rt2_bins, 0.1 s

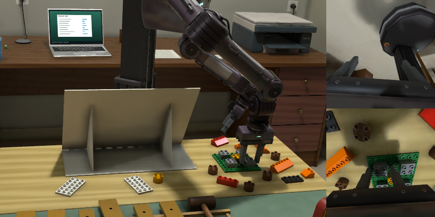R 403 -209 769, -10 14 -99, -81 -58 0, 44. L 185 350 643, -46 -19 -87, 21 -97 10, 110. Base. Camera 642 -1712 1472, -33 88 -34, 93 37 6

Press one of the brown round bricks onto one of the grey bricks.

0 130 126 136 127 127 126 141 128 128 128 128 128 128 0 128 128 128
